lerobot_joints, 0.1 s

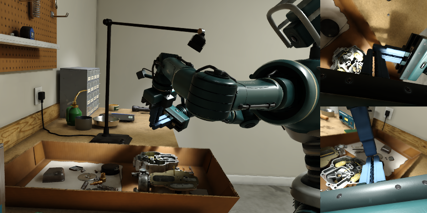R joints 58 -9 -72 75 -101 26 -52, 416 325 154, 6 98 -21, 91 4 42, 4. L joints 82 91 -70 126 93 -72 -145, 404 340 180, 42 -21 -88, -6 -98 21, 6. Torso joints 429. Camera -231 1007 368, 67 -73 -16, -73 -68 6
{"right_j1.pos": 58.2, "right_j2.pos": -9.5, "right_j3.pos": -71.5, "right_j4.pos": 74.6, "right_j5.pos": -101.0, "right_j6.pos": 26.5, "right_j7.pos": -51.7, "right_grip.pos": 4, "left_j1.pos": 81.9, "left_j2.pos": 90.8, "left_j3.pos": -69.6, "left_j4.pos": 125.5, "left_j5.pos": 93.3, "left_j6.pos": -72.2, "left_j7.pos": -145.2, "left_grip.pos": 6, "t1.pos": 429.1}

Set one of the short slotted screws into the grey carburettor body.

{"right_j1.pos": 58.1, "right_j2.pos": -9.5, "right_j3.pos": -71.4, "right_j4.pos": 74.4, "right_j5.pos": -100.4, "right_j6.pos": 26.6, "right_j7.pos": -52.5, "right_grip.pos": 11, "left_j1.pos": 81.9, "left_j2.pos": 90.8, "left_j3.pos": -69.6, "left_j4.pos": 125.5, "left_j5.pos": 93.3, "left_j6.pos": -72.3, "left_j7.pos": -145.2, "left_grip.pos": 4, "t1.pos": 429.1}
